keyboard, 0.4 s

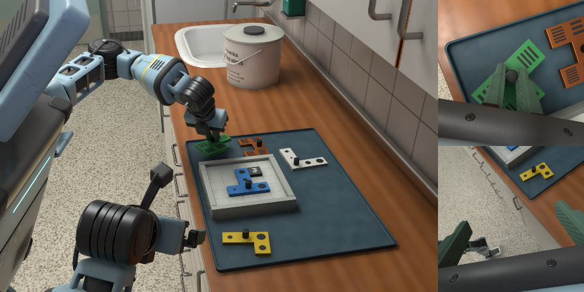R -91 528 604, 18 63 76, 96 4 -26, 110. L -23 723 1226, 18 88 45, 94 -2 -35, 15. Base. Camera 785, 0 52 85, 100 1 0

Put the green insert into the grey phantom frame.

L> d2 r28 s8 e16 x15
